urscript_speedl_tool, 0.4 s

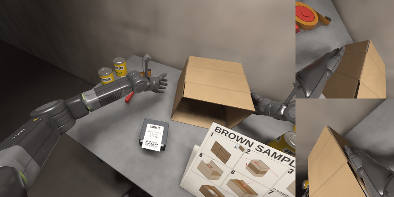R 391 460 408, -82 23 52, 54 62 57, 29, tips 56 104 74, 26 142 99, 5 154 102, -18 145 98, -39 121 88. L 133 459 487, 97 22 -3, 12 -62 -78, 28, tips 56 -104 74, 27 -143 97, 5 -151 106, -18 -145 97, -40 -121 88. Base. Head 5 47. Camera 624, 0 76 65, 100 0 0

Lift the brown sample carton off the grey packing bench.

speedl(in_tool([0.007, 0.010, 0.001, 0.02, -0.01, 0.00]), a=5) # right
rq_move(177) # right
set_thumb([0.000, 0.000, 0.000]) # right
set_index([0.002, 0.002, 0.000]) # right
set_middle([0.000, 0.000, 0.000]) # right
set_ring([0.000, 0.000, 0.000]) # right
set_little([0.000, 0.000, 0.000]) # right
speedl(in_tool([0.002, 0.040, 0.123, 0.02, 0.01, 0.00]), a=5) # left
rq_move(178) # left
set_thumb([0.000, 0.000, 0.000]) # left
set_index([0.000, 0.000, 0.000]) # left
set_middle([0.000, 0.000, 0.000]) # left
set_ring([0.000, 0.000, 0.000]) # left
set_little([-0.001, -0.004, -0.003]) # left
set_base([0.000, 0.000, 0.000])
set_head([0.00, 0.00])
